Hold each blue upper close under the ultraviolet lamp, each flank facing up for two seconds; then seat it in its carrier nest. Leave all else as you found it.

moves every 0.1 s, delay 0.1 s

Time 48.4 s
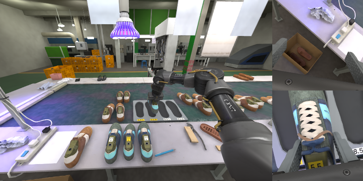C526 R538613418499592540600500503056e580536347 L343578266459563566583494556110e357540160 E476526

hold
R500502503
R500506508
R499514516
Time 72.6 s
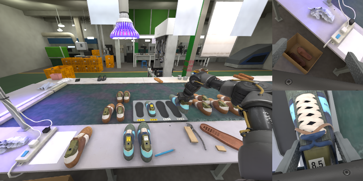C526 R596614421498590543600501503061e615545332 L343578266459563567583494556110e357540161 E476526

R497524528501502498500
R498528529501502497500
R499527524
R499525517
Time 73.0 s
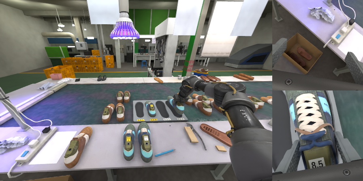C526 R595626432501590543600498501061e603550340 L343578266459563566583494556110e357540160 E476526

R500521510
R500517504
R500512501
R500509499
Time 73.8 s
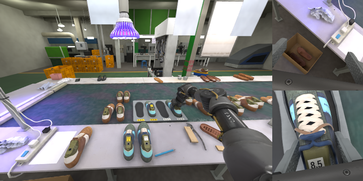C526 R595638436502590543600498500071e594559346 L343578266459563567583494556110e357540161 E476526

hold
hold
hold
hold
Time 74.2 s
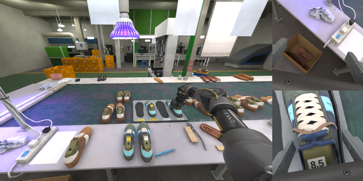C526 R595638436502590543600498500088e594559346 L343578266459563567583494556110e357540161 E476526

hold
R500495500
R500490499
R500480495
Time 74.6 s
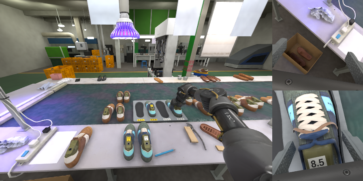C526 R595637436502590543600498500088e594559346 L343578266459563567583494556110e357540161 E476526

R501470490e517477491
R500461485e523471486
R497457480e525469482
R489461476e523476483
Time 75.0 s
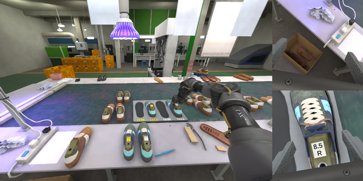C526 R595625432502590544600498500088e601551342 L343578266459563567583494556110e357540161 E476526

R480468473499500500496e519482485
R467478473e511486490
R459487473
R452492472
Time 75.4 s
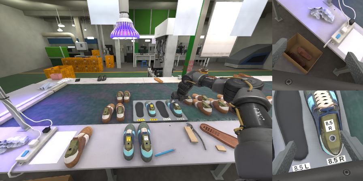C526 R585612421502590544600498501084e608542336 L343578266459563567583494556110e357540161 E476526

R451495472
R450496471499499501500
R450497469e487491506
R451498468e483489507
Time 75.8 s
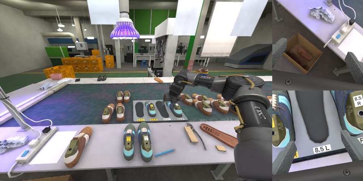C526 R565610409501590543600498501084e607540336 L343578266459563566583494556110e357540161 E476526

R451499468
R451499467
R451499466e471482509
R453500465499499501500e468479508
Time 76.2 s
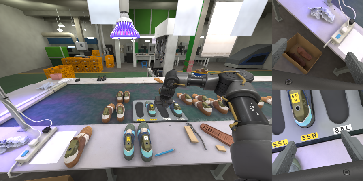C526 R545609396501590543600498501084e599536340 L343577266459563566583494556110e357540161 E476526

R454500464e463477507
R455501464e459478506
R456502464e456482506
R455502463e454485505
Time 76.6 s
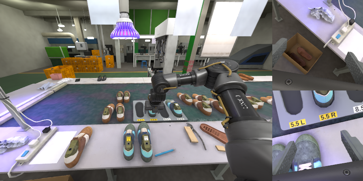C526 R526609382500590543600499502084e584527343 L343578266459563567583494556110e357540161 E476526

R456503462e449481501
R457503462e447481498
R458503461e447486497
R458503461499499501500e447490495
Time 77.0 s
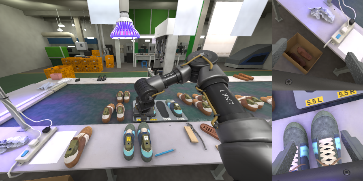C526 R508610366500590543600499502084e563519344 L343577266459563566583494556110e357540161 E476526

R460504461e444484487
R463504464e447485484
R469504468e455492486
R478503478
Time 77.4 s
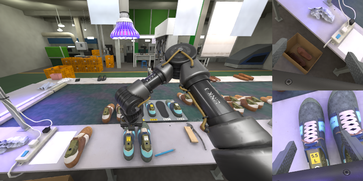C526 R492612351499590543600500503084e540514340 L343578266459563566583494556110e357540161 E476526

R487502486
R494501494
hold
hold
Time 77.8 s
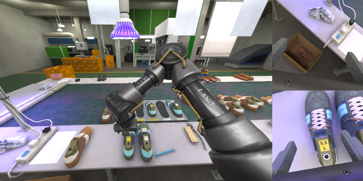C526 R487613346499591542600500503084e531513337 L343578266459563567583494556110e357540161 E476526

hold
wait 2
R501500502
hold
hold
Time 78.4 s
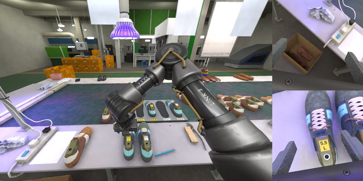C526 R487613346499591542600500503084e531513337 L343578266459563567583494556110e357540161 E476526

hold
R500505501
R500511502
R501521503499500500500
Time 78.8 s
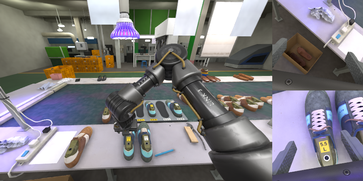C526 R487614347499591542600500503084e531514338 L343578266459563567583494556110e357540161 E476526

R502529503
R502532504
R501531504
R500525504e494519506
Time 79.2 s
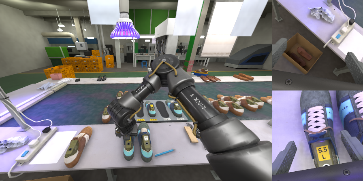C526 R488626348499591541600500503084e529523341 L343578266459563567583494556110e357540161 E476526

R501520503e495514504
R501515502
R501513501
R500511501
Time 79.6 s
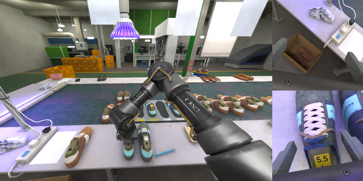C526 R488634349499591541600500503084e527530343 L343578266459563567583494556110e357540161 E476526

R500509501
R500506501
R500504501
R500502501
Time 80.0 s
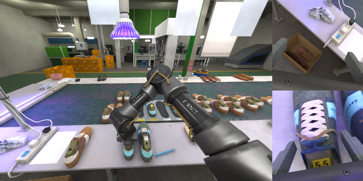C526 R488637350499591541600500503084e526533344 L343578266459563567583494556110e357540161 E476526

R500502500500500500460
R500501500500500500460
R500501500500500500460
R500500500500500500460
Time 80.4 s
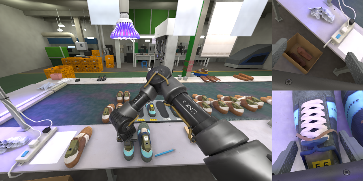C526 R488638350499591542600500503072e526534344 L343578266459563567583494556110e357540161 E476526

R500500499500500500460
R500501499500500500490
R500501499500500500490
R500501500500500500490
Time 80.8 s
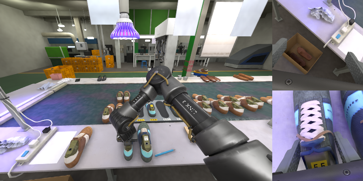C526 R488638350499591542600500503059e526534344 L343578266459563567583494556110e357540161 E476526

R500501500499500500490
R500501500499500500490
hold
hold
R500495500500500501490
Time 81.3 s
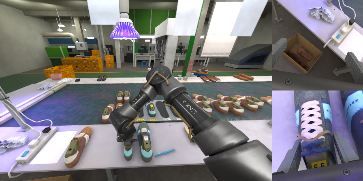C526 R488638350499591542600500503057e526534345 L343578266459563567583494556110e357540161 E476526

R500488500
R500475501
R500464500
R500454502501500502500e517464491
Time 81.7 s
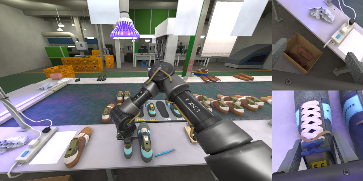C526 R488632350498591541600501503056e528530344 L343578266459563566583494556110e357540160 E476526

R501450506501501506500e527464491
R501452512502502510500e538470495
R502455517502503514500e546478497
R502458520503503517500e551484498
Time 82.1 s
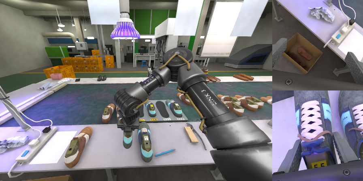C526 R488613353490590543599510501056e539517341 L343578266460563567583494556110e357540161 E476526

R502458520503503519500e554490498
R501458518504504519500e553494498
R501458516503504520500e550498496
R500459514503504520500e547500495
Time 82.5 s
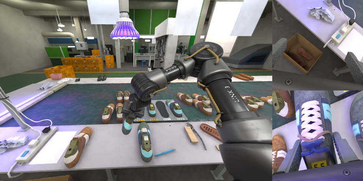C526 R488596361470583547593536497056e561512340 L343578266459563567583494556110e357540161 E476526

R500458514503503520500e544502493
R500458511504503519500
R500457509504504520500
R500457507503504520500
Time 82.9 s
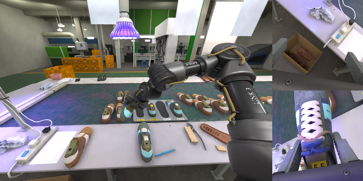C526 R488579366450569553579561495056e579513338 L343578266459563567583494556110e357540161 E476526

R499457505503503519500
R499457504503503519500
R499458502503504520500e522504492
R499458499503504520500e519503492
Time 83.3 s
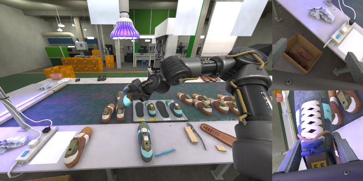C526 R488562369437551558559580494056e592516335 L343578266459563567583494556110e357540161 E476526

R498457497504504520500e516503494
R498457496504503520500e513504495
R498457495503503520500e510501495
R498457493503503519500e507498495
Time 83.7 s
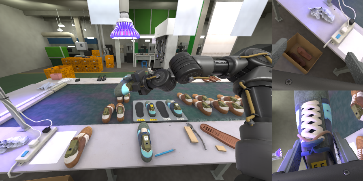C526 R487545368429529564534594496056e598517332 L343578266459563567583494556110e357540161 E476526

R498458490503503519500e502495495
R498461489503503518500
R498467490503503515500
R499476493503502511500
